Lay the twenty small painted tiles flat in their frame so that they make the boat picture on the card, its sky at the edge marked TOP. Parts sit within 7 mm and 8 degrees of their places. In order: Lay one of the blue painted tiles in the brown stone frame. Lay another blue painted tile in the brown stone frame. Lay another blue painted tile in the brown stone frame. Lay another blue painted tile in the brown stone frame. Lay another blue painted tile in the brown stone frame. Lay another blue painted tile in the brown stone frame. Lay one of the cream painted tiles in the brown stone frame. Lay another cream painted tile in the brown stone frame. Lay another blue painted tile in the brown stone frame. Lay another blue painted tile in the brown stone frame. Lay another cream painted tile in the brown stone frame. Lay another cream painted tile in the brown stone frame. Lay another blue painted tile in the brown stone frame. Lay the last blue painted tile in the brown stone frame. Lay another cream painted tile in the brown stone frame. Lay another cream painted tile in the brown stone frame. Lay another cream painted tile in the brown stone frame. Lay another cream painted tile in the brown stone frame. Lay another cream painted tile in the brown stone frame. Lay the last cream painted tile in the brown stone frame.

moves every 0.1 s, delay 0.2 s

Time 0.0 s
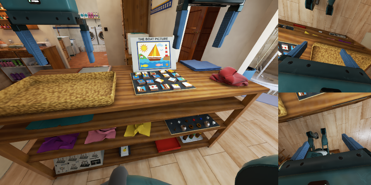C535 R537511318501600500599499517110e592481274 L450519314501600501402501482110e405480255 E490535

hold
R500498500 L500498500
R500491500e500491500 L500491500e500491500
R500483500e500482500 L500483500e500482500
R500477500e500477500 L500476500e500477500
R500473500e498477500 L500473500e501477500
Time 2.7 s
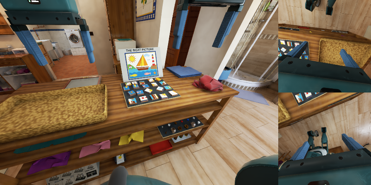C535 R537511318501600500599499517110e592481274 L450519314501600501402501482110e405480255 E490535

B515511428
B515511424
B516511420
B517512418
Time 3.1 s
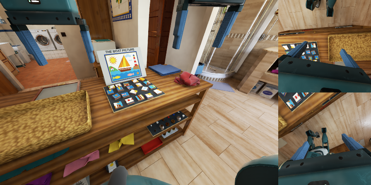C535 R537511318501600500599499517110e592481273 L450519314501600501402501482110e406480255 E490535

B518512416
B517512415
B517512415
B517512418
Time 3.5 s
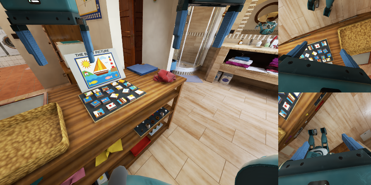C535 R537511318501600500599499517110e592481273 L450519314501600501402501482110e406480255 E490535

B517512420
B516511423
B515510427
B513510433
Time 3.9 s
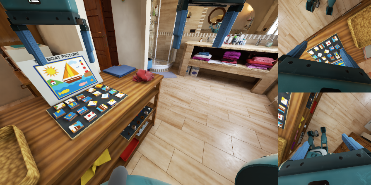C535 R537511318501600500599499517110e592481273 L450519314501600501402501482110e406480255 E490535

B512509439
B511508444
B510507453
B508506461
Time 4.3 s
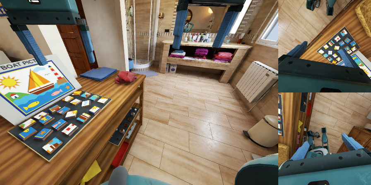C535 R537511318501600500599499517110e592481274 L450519314501600501402501482110e406480255 E490535

B506505469
B504504477
B503502487
hold
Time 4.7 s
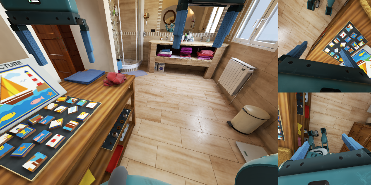C535 R537511318501600500599499517110e592481273 L450519314500600501402501482110e405480255 E490535

hold
hold
hold
hold
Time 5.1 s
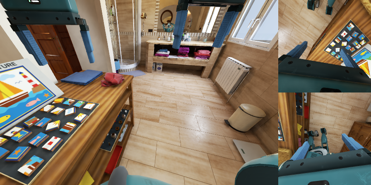C535 R537511318501600500599499517110e592481273 L450519314501600501402501482110e405480255 E490535

hold
E510499
E533497
E566495
E599492
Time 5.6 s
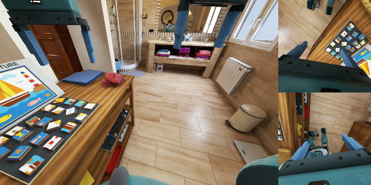C535 R540511317501600500599499513110e593481270 L453519316501600501401501486110e406480259 E492535

E627490
E644489
E650488
E643489
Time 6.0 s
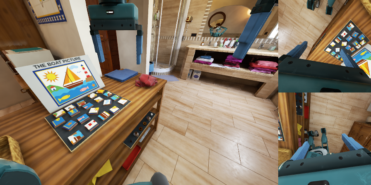C533 R576512287500600499594499466110e602481221 L498520326501600500406501533110e431480297 E519533

E624490
E595492
E558495
hold
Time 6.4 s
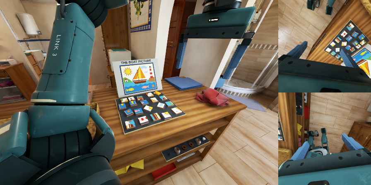C530 R596513237500600499562499422110e583482167 L550521311501600500437501578110e477481322 E551530

hold
hold
hold
hold
